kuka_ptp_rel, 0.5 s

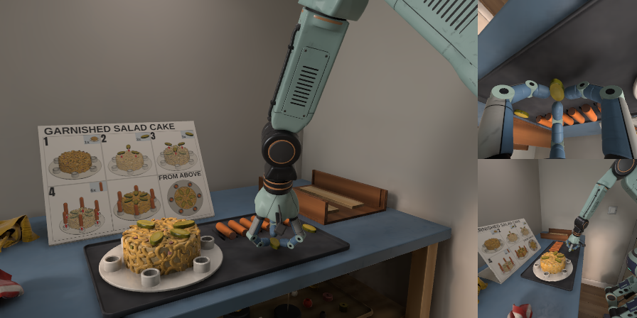R joints -4 31 117 -56 14 29, 484 -16 24, 28 -18 -94, 85 49 16, 22, tips 0 -21 132, 17 11 132, -15 8 131. Torso joints 270. Base. Camera -111 423 352, 85 -49 -19, -50 -87 1

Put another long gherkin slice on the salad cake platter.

PTP_REL {A1 -10.25, A2 -3.06, A3 -10.70, A4 18.58, A5 21.52, A6 7.93}
GRIP(17.5)
SET_thumb({thumb_x 0.0, thumb_y 1.5, thumb_z -0.3})
SET_middle({middle_x 1.1, middle_y -1.2, middle_z 0.0})
